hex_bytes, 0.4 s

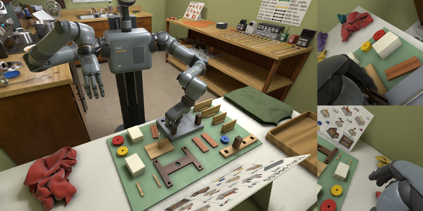R -254 365 613, 0 100 0, 31 0 -95, 96, tips 17 -13 122, 29 106 123, 6 107 125, -18 107 121. L 73 570 596, 2 100 1, 89 -2 45, 17, tips 17 -28 123, 25 -61 125, 6 -61 125, -14 -43 56. Camera 672, 0 60 80, 100 0 0

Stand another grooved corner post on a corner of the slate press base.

8008008008008008000008008008008008008008008008008008008007FC7FE863800800800FB0800800800800800800800800800800800800
